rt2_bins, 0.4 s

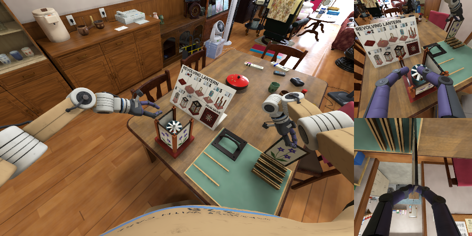R 304 -603 929, -57 -49 -66, 65 -76 0, 0, tips 0 -6 145, 0 8 146. L 538 7 1023, 25 -80 -55, -96 -30 0, 16, tips 0 17 146, 0 -16 147. Base. Head -9 51. Camera 92 -14 1506, 62 -10 -78, -16 -99 0

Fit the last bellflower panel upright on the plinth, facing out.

0 174 104 178 140 100 183 255 128 128 128 128 128 128 128 128 128 128 128 128 222 128 128 128 128 128 128 128 128 128 128 128
